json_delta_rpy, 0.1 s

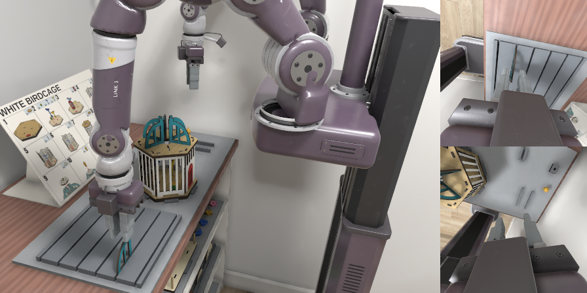R 396 -214 270, 1 0 -100, 50 -87 1, 39. L 361 330 112, -1 0 -100, 100 0 -1, 20. Base. Camera 29 847 625, 22 -86 -46, -96 -27 4

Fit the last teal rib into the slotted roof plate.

{"left": {"position": {"x": 0.0, "y": -0.7, "z": -5.8}}}
